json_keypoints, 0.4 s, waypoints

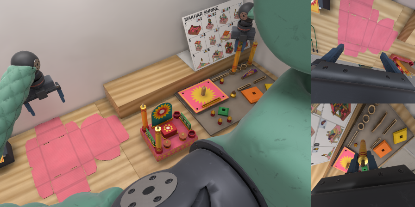R 696 -661 235, 0 -1 -100, -70 -71 1, 24. L 809 301 318, 0 0 -100, 0 -100 0, 110. Base. Camera 7 294 1043, 57 -35 -74, -56 -83 -4
{"right": {"points": [695.8, -660.1, 355.1, 711.1, -645.8, 234.9, 680.3, -676.9, 235.3]}, "left": {"points": [809.3, 301.4, 438.0, 809.0, 236.5, 318.0, 809.0, 366.5, 318.1]}, "base": [0.0, 0.0, 0.000]}

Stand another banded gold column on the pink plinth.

{"right": {"points": [666.2, -512.8, 360.5, 672.9, -505.9, 240.4, 658.3, -520.7, 240.6]}, "left": {"points": [809.0, 301.4, 438.2, 808.7, 236.5, 318.1, 808.7, 366.5, 318.2]}}
